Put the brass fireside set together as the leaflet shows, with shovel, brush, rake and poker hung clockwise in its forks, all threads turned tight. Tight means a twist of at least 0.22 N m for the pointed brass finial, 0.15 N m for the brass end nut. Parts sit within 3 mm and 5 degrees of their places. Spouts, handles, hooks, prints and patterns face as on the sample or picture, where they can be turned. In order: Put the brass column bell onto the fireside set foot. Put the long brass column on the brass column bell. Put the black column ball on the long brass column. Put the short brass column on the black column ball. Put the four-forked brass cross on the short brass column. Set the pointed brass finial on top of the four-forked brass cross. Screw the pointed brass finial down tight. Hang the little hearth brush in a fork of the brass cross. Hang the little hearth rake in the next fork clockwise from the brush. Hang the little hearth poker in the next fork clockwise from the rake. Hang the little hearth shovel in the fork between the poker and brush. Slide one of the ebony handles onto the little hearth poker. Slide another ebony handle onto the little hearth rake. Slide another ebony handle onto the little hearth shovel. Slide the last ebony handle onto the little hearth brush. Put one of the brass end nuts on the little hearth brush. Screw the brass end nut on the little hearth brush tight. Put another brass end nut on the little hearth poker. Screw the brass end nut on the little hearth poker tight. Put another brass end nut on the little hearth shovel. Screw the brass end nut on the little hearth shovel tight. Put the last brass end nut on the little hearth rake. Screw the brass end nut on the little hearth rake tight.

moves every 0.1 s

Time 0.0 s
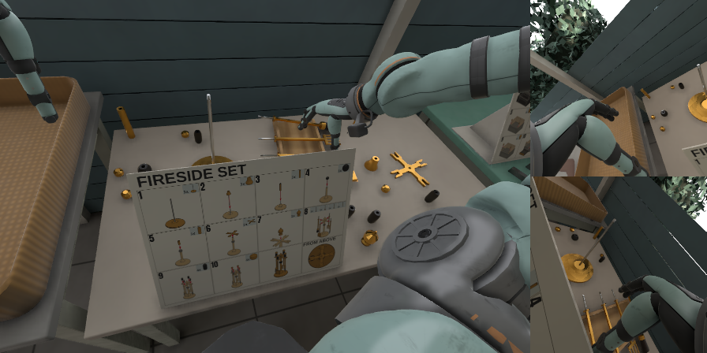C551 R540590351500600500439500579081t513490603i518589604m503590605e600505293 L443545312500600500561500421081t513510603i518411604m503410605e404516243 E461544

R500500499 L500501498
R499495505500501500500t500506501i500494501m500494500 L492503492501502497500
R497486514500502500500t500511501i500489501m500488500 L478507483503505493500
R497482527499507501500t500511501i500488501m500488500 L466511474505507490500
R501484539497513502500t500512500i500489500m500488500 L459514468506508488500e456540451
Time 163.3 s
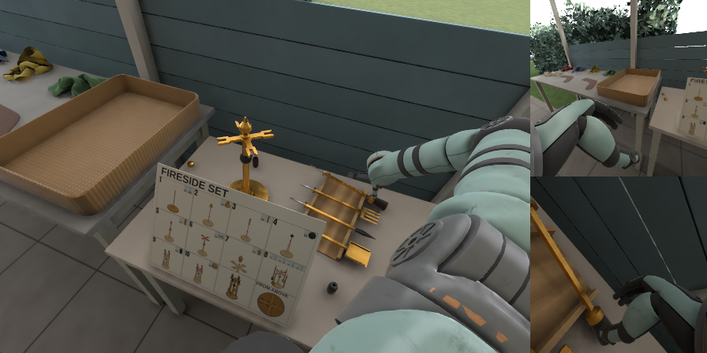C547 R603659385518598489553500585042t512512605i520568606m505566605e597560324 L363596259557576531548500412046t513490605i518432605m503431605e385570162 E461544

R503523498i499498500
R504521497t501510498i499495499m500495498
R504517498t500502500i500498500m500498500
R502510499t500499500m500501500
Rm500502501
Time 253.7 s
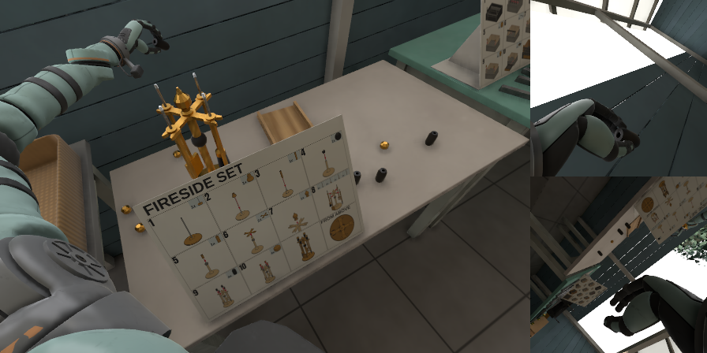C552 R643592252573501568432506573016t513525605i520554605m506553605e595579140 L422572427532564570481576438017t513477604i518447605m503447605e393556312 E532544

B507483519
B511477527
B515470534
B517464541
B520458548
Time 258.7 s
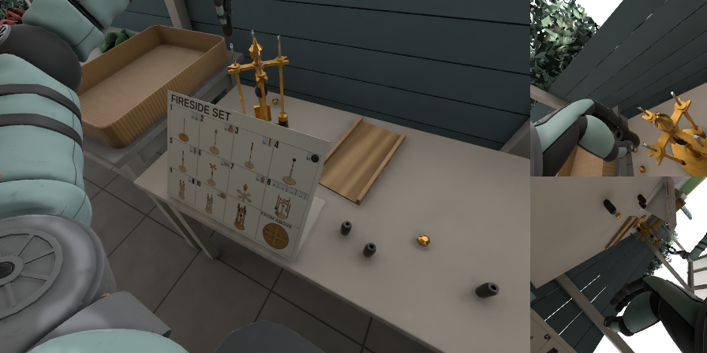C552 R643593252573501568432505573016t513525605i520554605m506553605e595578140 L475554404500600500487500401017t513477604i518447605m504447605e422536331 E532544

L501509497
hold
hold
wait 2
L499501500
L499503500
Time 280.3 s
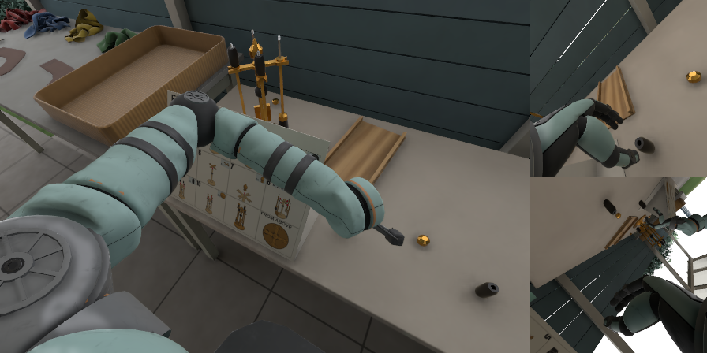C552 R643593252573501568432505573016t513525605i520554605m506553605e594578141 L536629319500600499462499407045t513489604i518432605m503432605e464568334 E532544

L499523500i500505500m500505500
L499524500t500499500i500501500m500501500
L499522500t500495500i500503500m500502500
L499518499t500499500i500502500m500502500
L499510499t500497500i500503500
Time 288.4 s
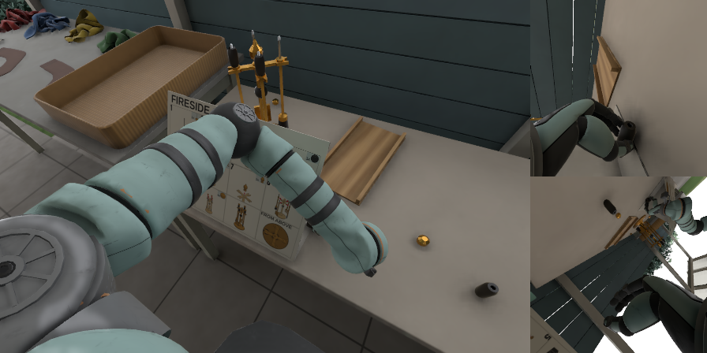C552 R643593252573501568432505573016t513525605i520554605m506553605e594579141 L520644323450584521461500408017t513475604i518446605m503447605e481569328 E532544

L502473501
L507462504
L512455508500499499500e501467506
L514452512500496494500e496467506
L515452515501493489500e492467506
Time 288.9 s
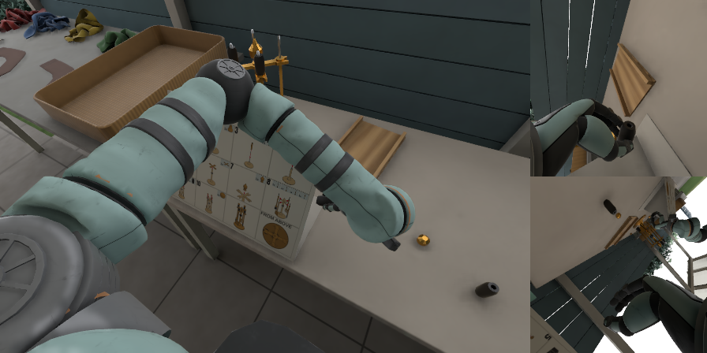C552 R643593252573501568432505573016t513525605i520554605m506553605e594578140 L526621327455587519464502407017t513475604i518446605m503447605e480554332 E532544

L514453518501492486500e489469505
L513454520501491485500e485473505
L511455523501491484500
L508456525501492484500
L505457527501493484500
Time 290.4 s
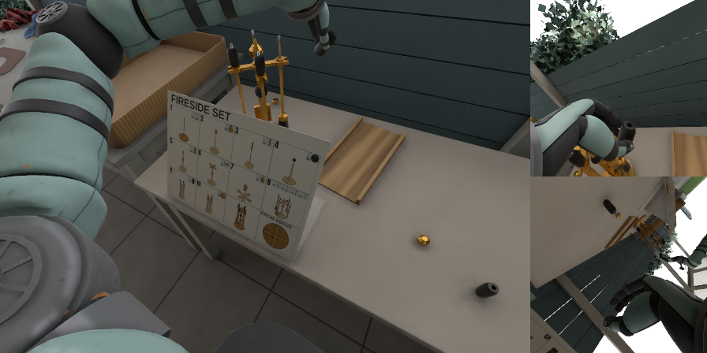C552 R643593252573501568432505573016t513525605i520554605m506553605e594579140 L523557379539591514510510401017t513475604i518446605m503447605e438534335 E532544

L470481538501497482500
L467484538501498482500
L466487538500498482500
L464490537500499481500
L464494536500499481500
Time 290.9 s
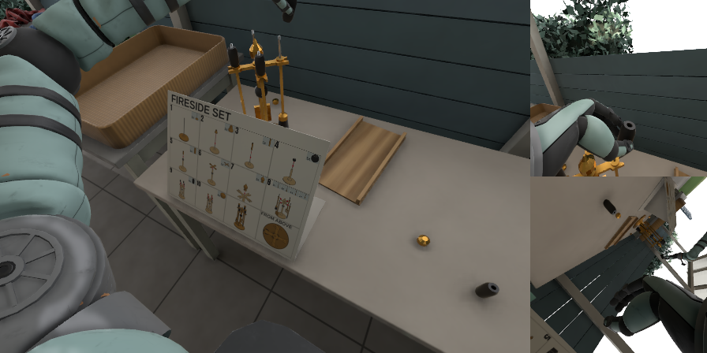C552 R643593252573501568432505573016t513525605i520554605m506553605e595578140 L506549401567573515516505401017t513475604i518446605m503447605e421537331 E532544

L463499535500499482500
L463503533501500482500
L463510532501501481500
L466517529501501482500
L475521520501500485500
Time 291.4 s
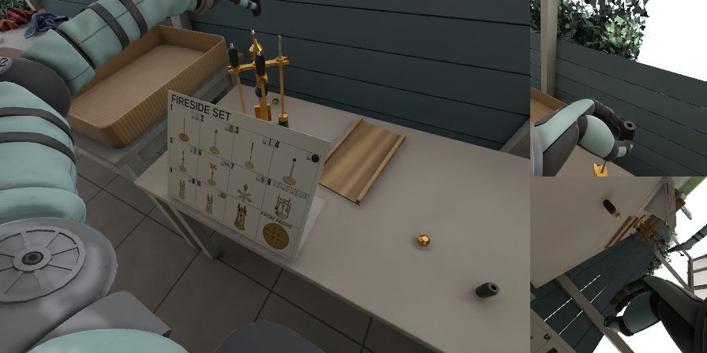C552 R643593252573501568432506573016t513525605i520554605m506553605e595578140 L488553418587546514516500401017t513475604i518446605m503447605e414545328 E532544

L485522510501500489500
L493517503501500494500
L498510500
hold
hold
hold
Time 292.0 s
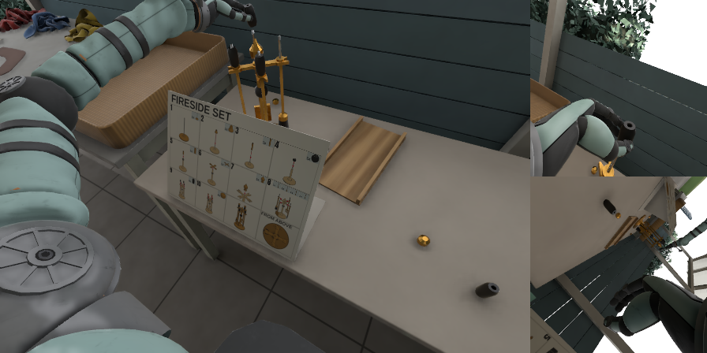C552 R643593252573501568432506573016t513525605i520554605m506553605e595578140 L485559420591539514516499401017t513475604i518446605m503447605e412551328 E532544

hold
hold
L500500498
hold
L500501498
L500501499
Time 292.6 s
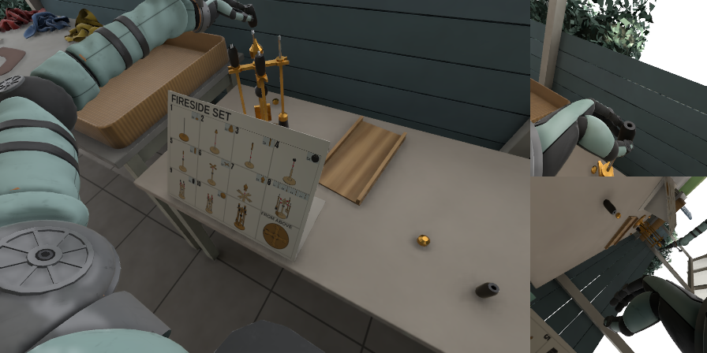C552 R643593252573501568432505573016t513525605i520554605m506553605e595579140 L486559420591539514516499401017t513475604i518446605m503447605e412551327 E532544

hold
L500500499500500501500
L500501499500500504500
L499502500499500508500
L499502500499500510500t503488497m500503499
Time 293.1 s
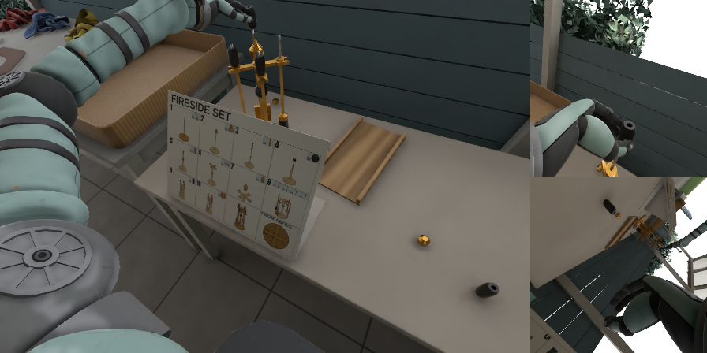C552 R643593252573501568432506573016t513525605i520554605m506553605e595578140 L486560420587547514516500401017t513475604i518446605m503447605e413549328 E532544

L500503500500500510500
L500505500500500506500
L500505499
L499506499
L499505499
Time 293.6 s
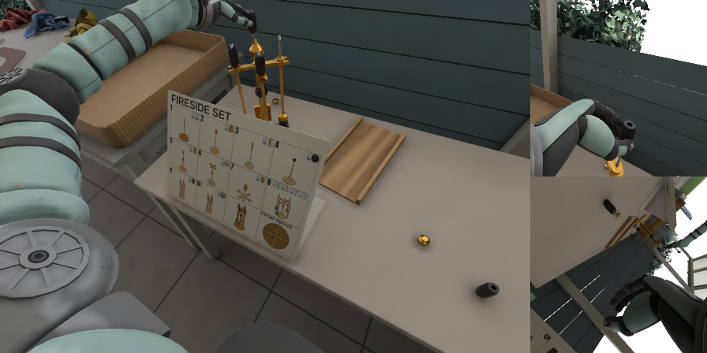C552 R643593252573501568432506573016t513525605i520554605m506553605e595578140 L486562420584553514516501401017t514475604i518445605m503447605e414549328 E532544

L500503499
Lt500488497i499510497m501502499
hold
hold
L499510499
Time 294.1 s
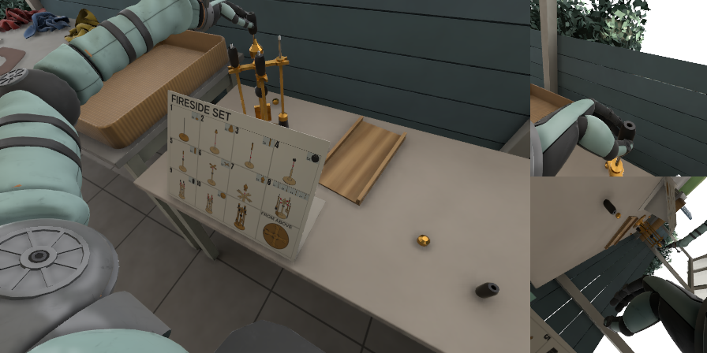C552 R643593252573501568432505573016t513525605i520554605m506553605e595579140 L486563420584553514516501401017t513475604i517446605m504447605e414549329 E532544

L499520499
L499523499
L499521499
L499517498
L500510499t501491497i500507498m500502499
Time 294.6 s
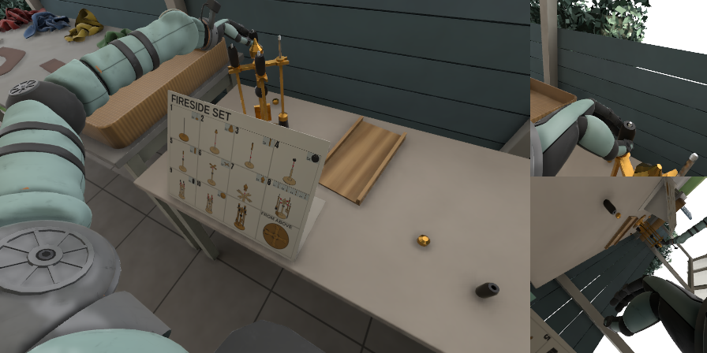C552 R643593252573501568432506573016t513525605i520554605m506553605e595578140 L486574420584553514516501401017t513475604i517446605m504447605e414553328 E532544

L500505499t500497499i500502499m500501500
Lt500501500i500499500m500499500
Lt500501500i500499500m500498500
Lt500502500i500498500m500498500
Lt500502500i500498500m500497500
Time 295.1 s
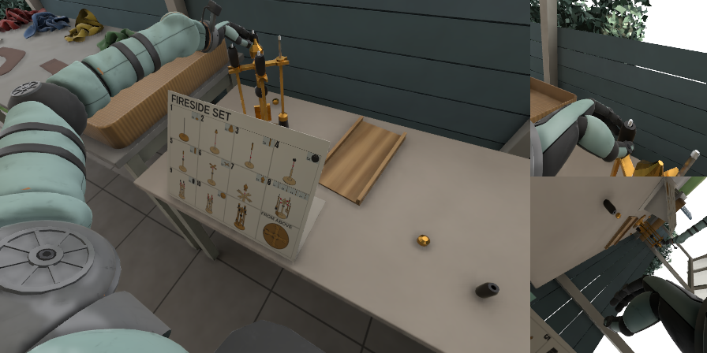C552 R643593252573501568432506573016t513525605i520554605m506553605e595578140 L486575420584553514516501401021t513478604i518443605m504445605e414554328 E532544

Lt500505500i500495500m500494500
Lt500505500i500495500
hold
hold
hold
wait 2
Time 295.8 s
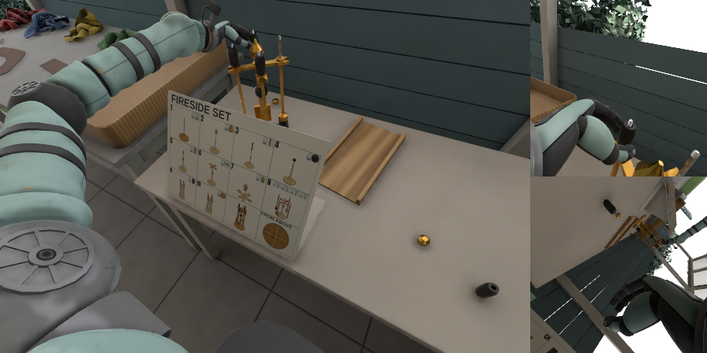C552 R643593252573501568432505573016t513525605i520554605m506553605e595579140 L486574420584553514516501401032t513483604i518438605m504439605e414554328 E532544

L489493497t500505500i500495500m500494500
L479486495500500501500t500507500i500493500m500492500
L476477490500501501500
L479471485499503502500i500497500
L496468477497507506500
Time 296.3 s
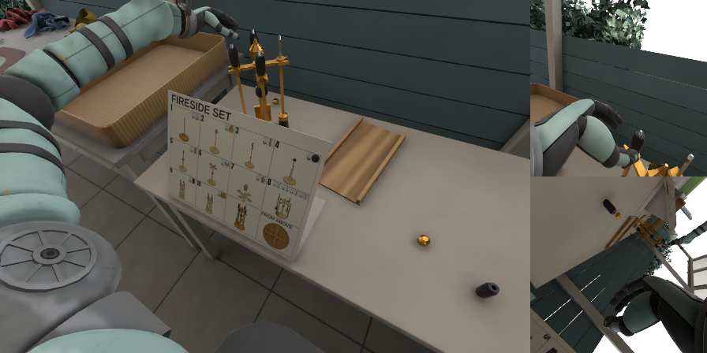C552 R643593252573501568432506573016t513525605i520554605m506553605e595579140 L476563415582556511513500401045t512489604i518431605m504431605e407548324 E532544

L514469469496512509500
L526474464496514510500
L533482462496514510500
L536490462496513510500e509489506
L537495462497513510500
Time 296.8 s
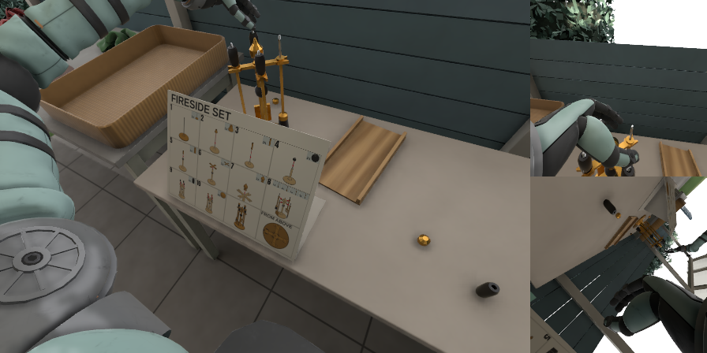C552 R643592252573501568432506573016t513525605i520554605m506553605e595578140 L490553397572569490492494401046t512490604i518431606m504431605e408539324 E532544

L537500462498514510500
L538503462499514509500
L538507462499513509500
L538509463500513509500
L537511463501513508500
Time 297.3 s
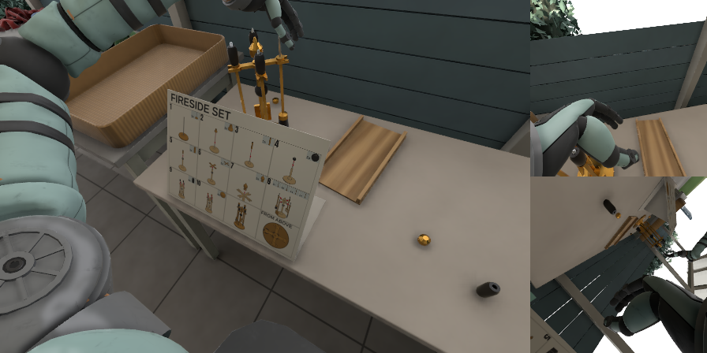C552 R643592251574501568432506573016t513525605i520554605m506553605e595578140 L512556374551581472467489406046t512490604i518431606m504431605e417539329 E532544

L537513463502513508500
L537515464502513508500
L536516463503513507500
L535518463504513507500
L535519464505513507500
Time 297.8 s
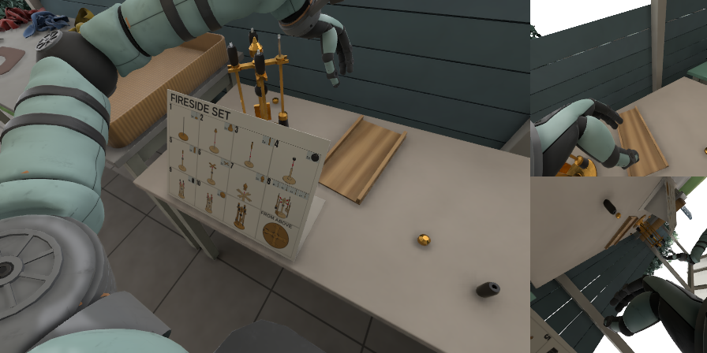C552 R643592251574501568432505573016t513525605i520554605m506553605e595578140 L529564355533589468449488415046t512490604i518431606m504431605e431541335 E532544

L535520464505513506500
L535521464506513506500
L534522465507513505500
L533523465507514505500
L533524464508514505500
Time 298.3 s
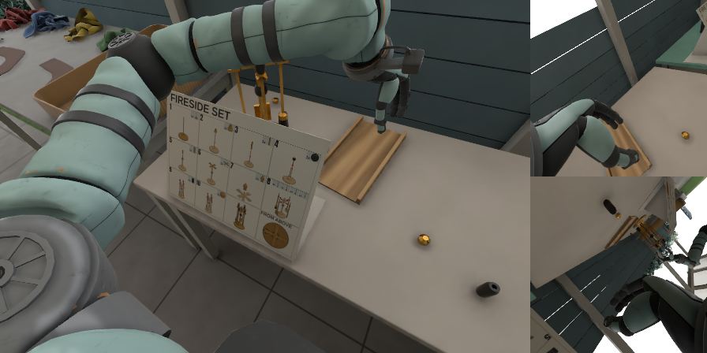C552 R643592251574501568432505573016t513525605i520554605m506553605e594578140 L550577334513596474428491431046t512490604i518431606m504431605e451545338 E532544

L532525464508513504500
L532525465509513503500
L531526465510514503500
L531527465510514503500
L530528466510514502500
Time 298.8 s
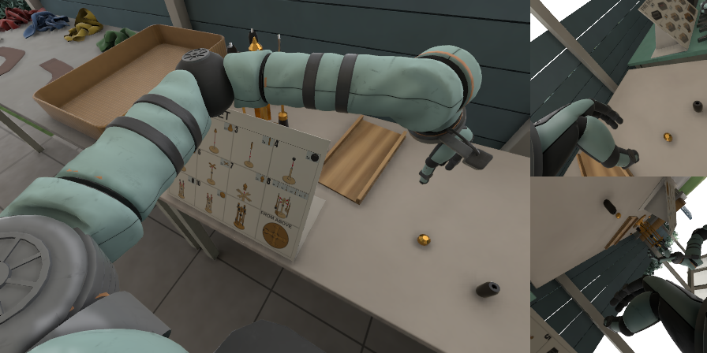C552 R643592251574502568432505573016t513525605i520554605m506553605e594578140 L567592315501600490413496451046t512490604i518431606m504431605e474551334 E532544

L529529466510512501500
L529529466508510501500
L529529467505506500500
L528531468
L527532469
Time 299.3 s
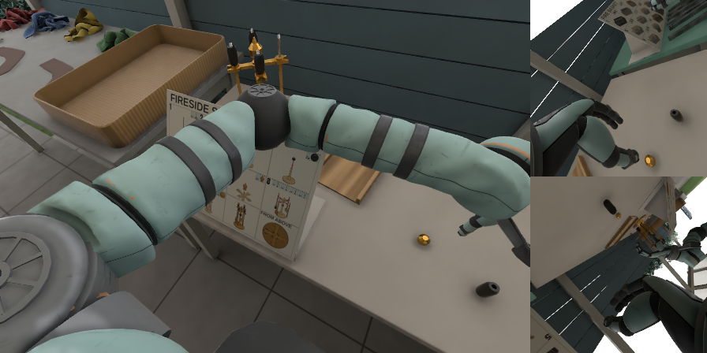C552 R643592251574502568432505573016t513525605i520554605m506553605e594578140 L583608297499600500408499462046t512490604i518431606m504431605e493560323 E532544

L527532469500500499500
L527533469
L525533472
L519528478
L512522486
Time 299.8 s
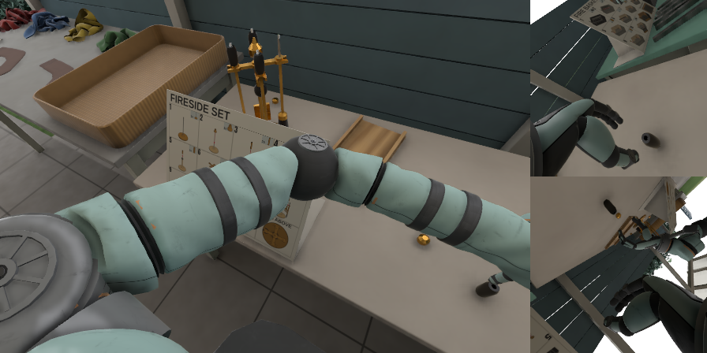C552 R642592251574502568432505573016t513525605i520554605m506553605e594578140 L596624283499600501408499462046t512490604i518431606m504431605e507570307 E532544

L505515493
L500509498
hold
hold
hold
L499501500
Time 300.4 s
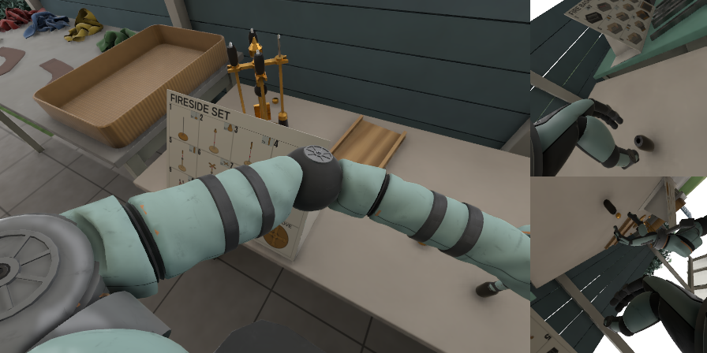C552 R642592251573501568432505573016t513525605i520554605m506553605e594578140 L597628281499600500408500462046t512490604i518431606m504431605e509572304 E532544

L499502500t500496500i500503500m500502500
L499509500t500494500i500505500m500505500
L500518500e501504494
L500522500499500499500t500496500i500505500m500505500e502501494
L499521499t500498500i500502500m499500500e503499495
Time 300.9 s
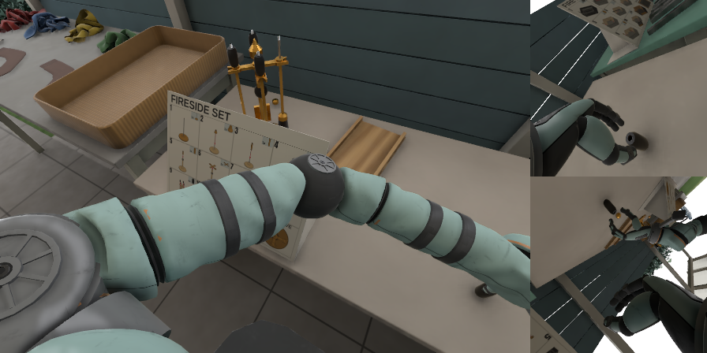C552 R643593252573501568432505573016t513525605i520554605m506553605e594578141 L598635282500600500408500462035t513484604i518436606m504436605e509574302 E532544

L499518499t501494499i500505499m500502500e502502496
L499515500t500499500i500502500m500501500
L499509500t500495499i500504499m500503499
Lt500502500i500499500m500501500
Li500498500
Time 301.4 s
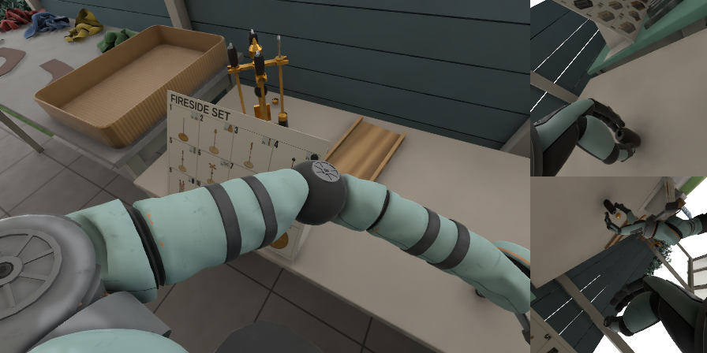C552 R643593252573501568432505573016t513525605i520554605m506553605e594578140 L598641282500600499408500462029t513481604i518440605m503438605e510576300 E532544

Lt500500501i500501501m500501501
Lt500497500i500504500m500504500
Lt500496500i500505500m500505500
Lt500495500i500506500m500505500
Lm500505500
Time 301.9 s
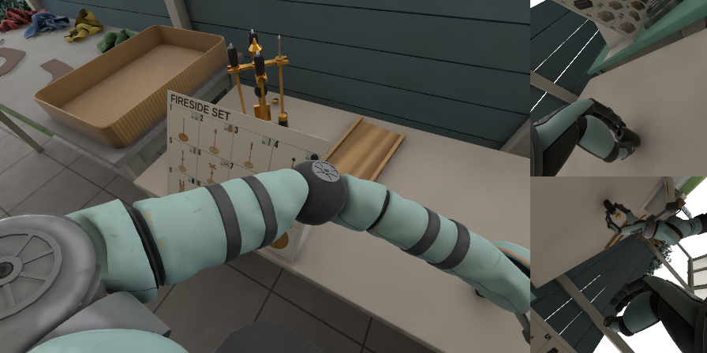C552 R643593252573501568432505573016t513525605i520554605m506553605e594578140 L598641282500600499408500462022t513478604i518444605m504443605e510576300 E532544

Lt500499500m500505500
Lt500501500i500500499m500505500
Lm500505500
Lm500505500
Lt500495499i500503500m500500499
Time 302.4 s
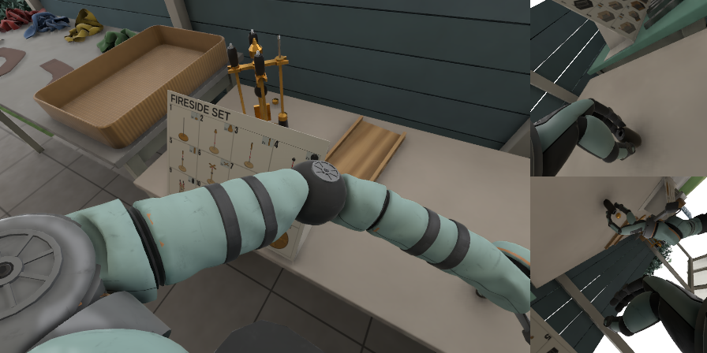C552 R643593252573501568432505573016t513525605i520554605m506553605e594578140 L598641282500600499408500462020t513480605i518445605m504450605e510576300 E532544

Lt501490498i500506499m500501499
Lt501489498i500507499m500501499
Lt501493499i500505499m500501500
Lt501493498i499507498m500502499
Lt501492498i499508498
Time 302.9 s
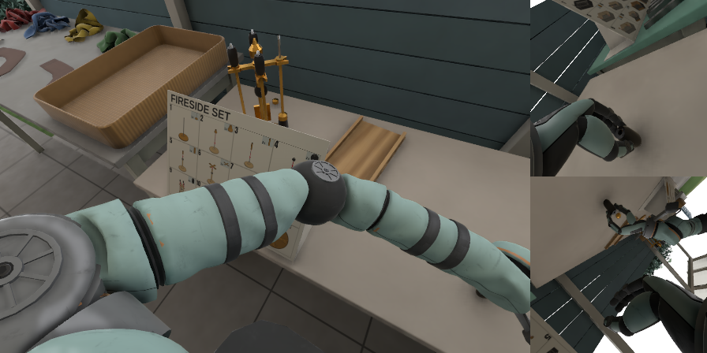C552 R643593252573501568432505573016t513525605i520554605m506553605e594578140 L598641282500600499408500462016t513476604i518446605m503450605e510576300 E532544

Lt501491498
Lt501490498i500508498
hold
Li500509497
L498501500t501490497m500502499
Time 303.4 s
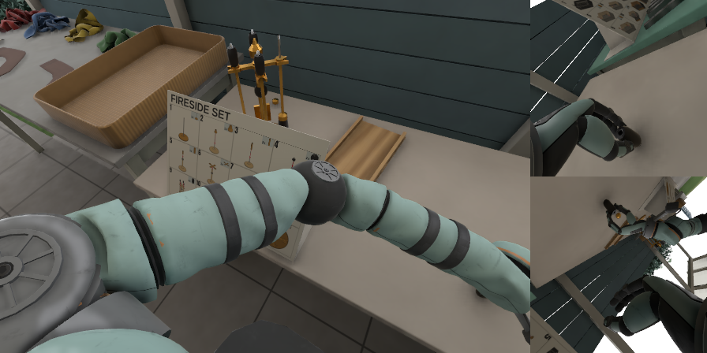C552 R643593252573501568432505573016t513525605i520554605m506553605e594578141 L598641282500600499408500462015t512476605i518447605m503450604e510576300 E532544

L498501501t502489497
hold
Lm500502500
Lt502488497i499509497
hold
L498493500i499510497
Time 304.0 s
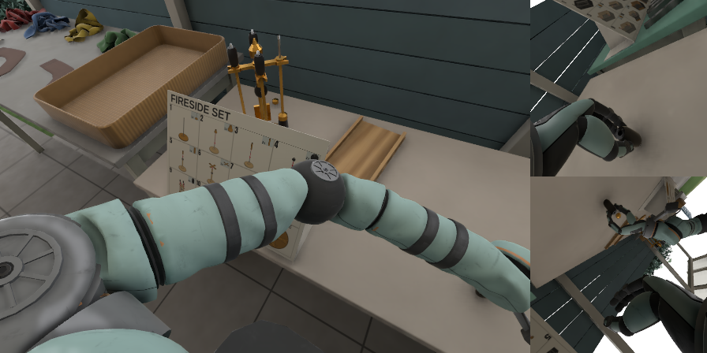C552 R643593252573501568432505573016t513525605i520554605m506553605e594578141 L597640282500600499408500462015t512476604i518447605m503451605e509576301 E532544

L497480501t502487496
L494468507
L488460516500499500500
L482458523499497500500m500503499e485473529
L478459527499495501500
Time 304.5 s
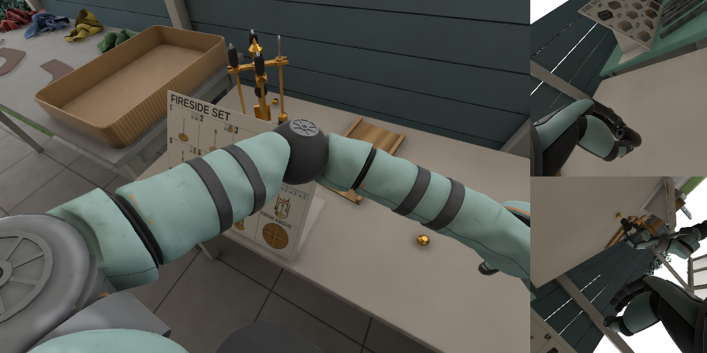C552 R643593252573501568432505573016t513525605i520554605m506553605e594579141 L592621290501600499409500459015t512476604i518446605m503451605e505567311 E532544

L477461529499494501500
L476463531499494501500
L475464532499494501500
L474466533499494501500
L473467534499494501500
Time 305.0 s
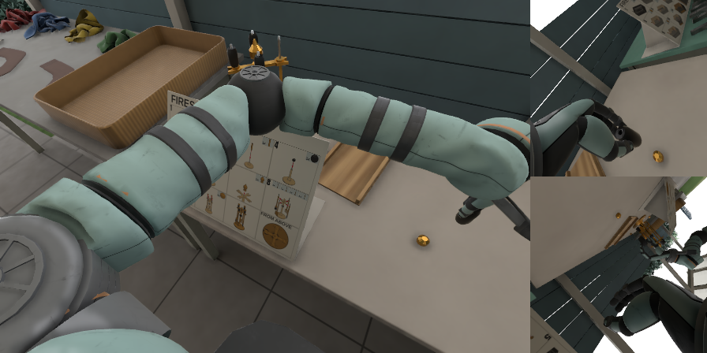C552 R643593252573501568432505573016t513525605i520554605m506553605e594579141 L580603305500600498413499450014t512476604i518446605m503451605e492554325 E532544

L473468535499494501500
L473469535499494501500
L473469535499494500500
L472471536500494500500
L471472536500494501500
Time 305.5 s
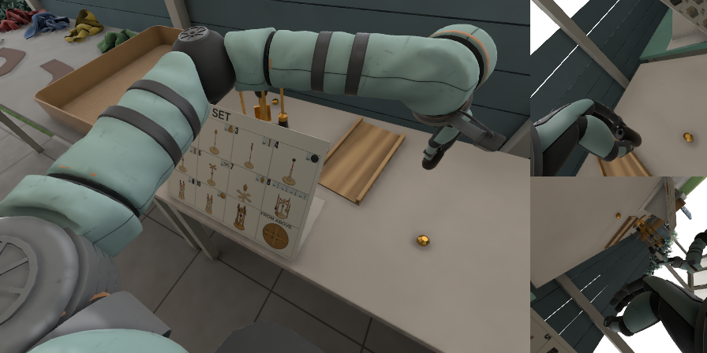C552 R643593252573501568432505573016t513525605i520554605m506553605e594579141 L565584327500600496420498440014t512476604i518446605m503451605e475544334 E532544

L471472536500494501500t503487496i499511496m501502499
L471473536501494500500
L471475537501494500500
L471475537500494500500
L470476537501494500500
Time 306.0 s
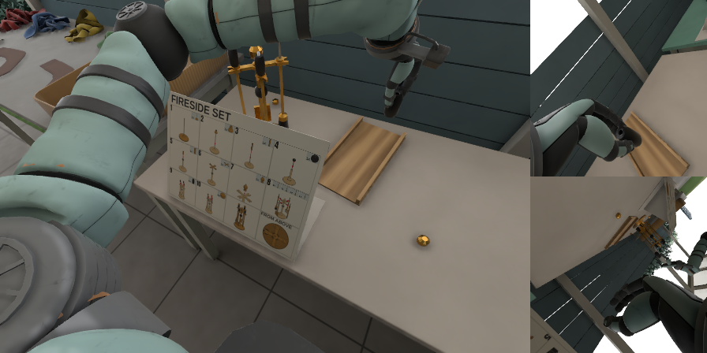C552 R643593252573501568432505573016t513525605i520554605m506553605e594579141 L550570347500600496428498431015t513476604i518447605m504451605e460536336 E532544

L470477538501494500500
L470479538501494501500
L469480538501494500500
L469481539502494500500
L468483539502494500500
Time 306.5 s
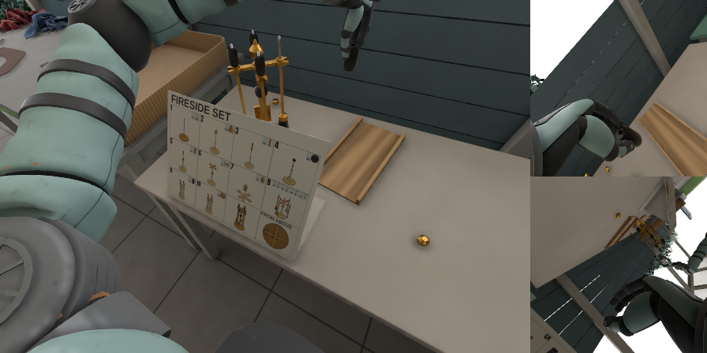C552 R643593252573501568432505573016t513525605i520554605m506553605e594579141 L533558369500600499436499423015t513476604i518447605m504451605e448532336 E532544

L468484539502495500500
L468486540501497500500
L468488540501498500500
L467491540
L466495541
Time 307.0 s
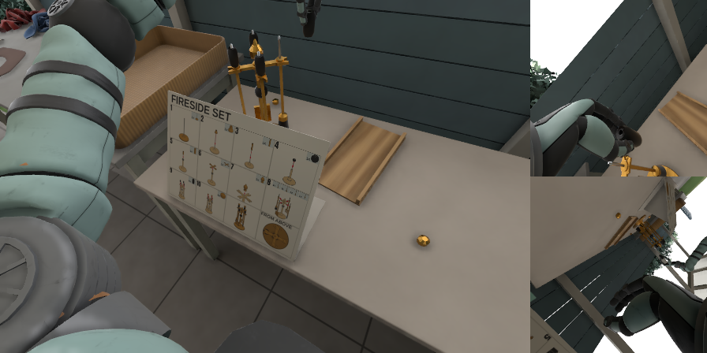C552 R643593252573501568432505573016t513525605i520554605m506553605e595579141 L516551392501600500439500421015t513476604i518447605m504451605e443532336 E532544

L466499541
L469504537
L474509531
L483510520
L492509508
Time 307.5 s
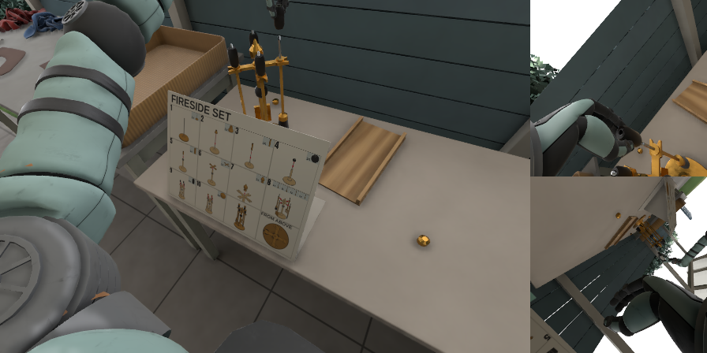C552 R643593252573501568432506573016t513525605i520554605m506553605e595579140 L504554408501600499439500421015t513476604i518447605m504451605e445534336 E532544

L498506501
hold
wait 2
L499501499
hold
L499501499
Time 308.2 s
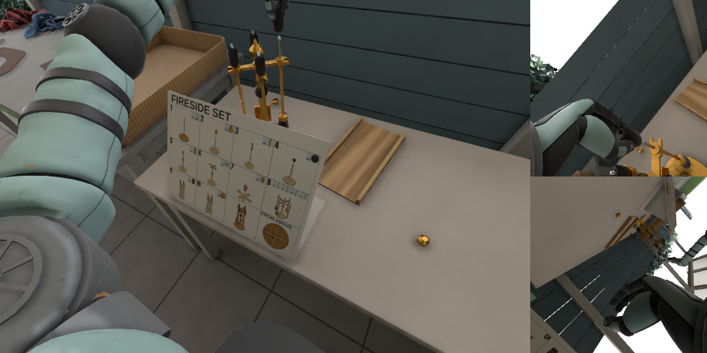C552 R643593252573501568432505573016t513525605i520554605m506553605e595579140 L503555409501600500439500421015t513476604i518447605m504451605e445535336 E532544

L499503499
L499505499
L499505499500500499500
L499505499
L499505500
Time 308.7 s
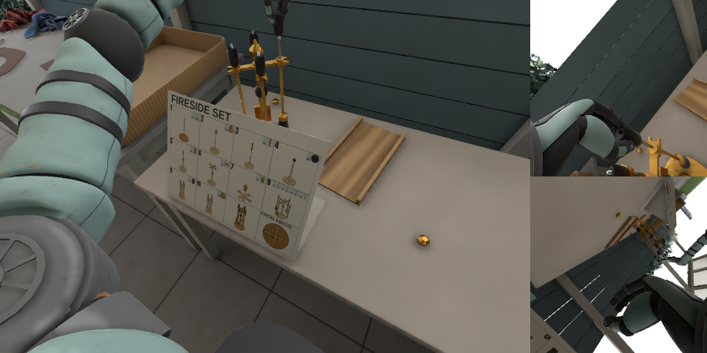C552 R643593252573501568432505573016t513525605i520554605m506553605e595579140 L503558409501600500439501421015t513476604i518447605m504451605e444536337 E532544

L500505500
L500505499
L499505499
L499505499
L499504499
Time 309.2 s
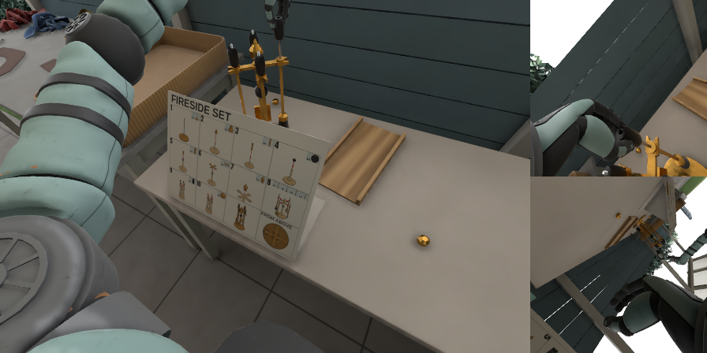C552 R643593252573501568432505573016t513525605i520554605m506553605e595579140 L503560409501600500439501421015t513476604i518447605m504451605e443538337 E532544

hold
hold
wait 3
L500500498
hold
hold
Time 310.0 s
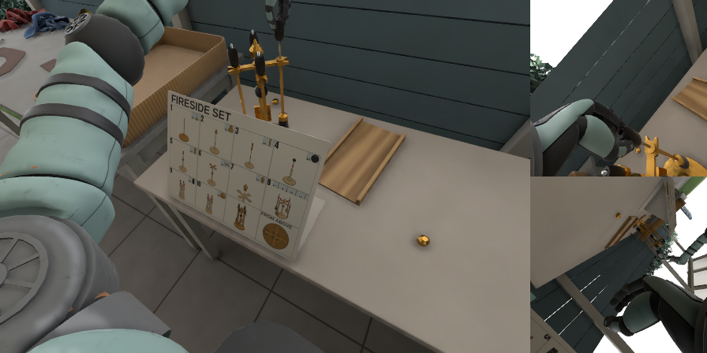C552 R643593252573501568432505573016t513525605i520554605m506553605e595579140 L503560409501600500439501421015t513476604i518447605m504451605e443538337 E532544

hold
L499502499
L499510499e497501500
L498519500e495505500
L498523500500500499500
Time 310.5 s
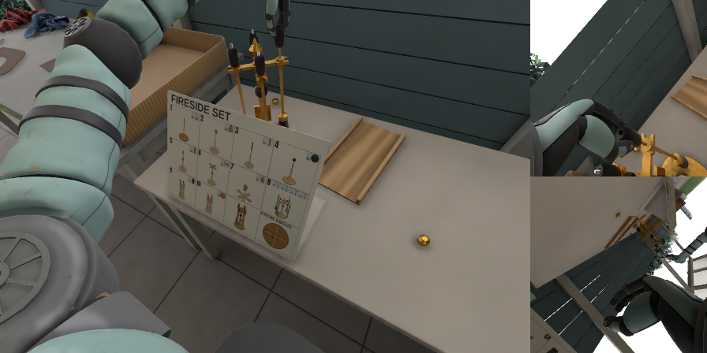C552 R643593252573501568432505573016t513525605i520554605m506553605e594579140 L503566409501600500439501421015t513476604i518447605m504451605e442539337 E532544

L499522500
L499516499
L499510499t502491497i499509497m500501499
L499505499t501497499i500503499m500501500
Lt500501500i500499500m500499500
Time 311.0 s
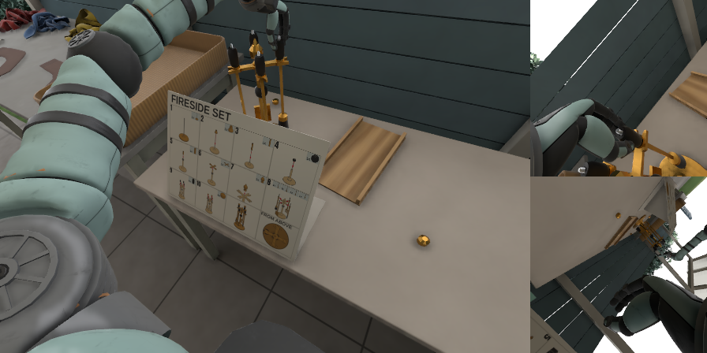C552 R643593252573501568432505573016t513525605i520554605m506553605e595579140 L503572409502600500439501421015t513477604i518447605m504451604e440542337 E532544

Lt500501500i500498500m500498500
Lt500501500i500498500m500497500
Lt500502500i500498500m500497500
Lt500505500i500495500m500493500
Lt500505500i500495500m500490500
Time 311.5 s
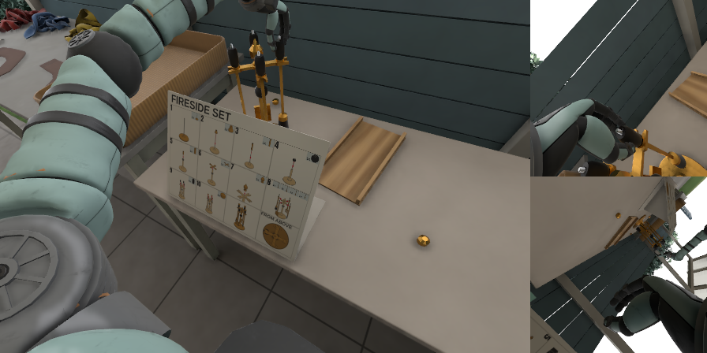C552 R643593252573501568432505573016t513525605i520554605m506553605e595579140 L503572409502600500439501421025t513481604i518441605m504445604e440542337 E532544

Lm500492501
hold
hold
Lm500499500
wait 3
L499490499
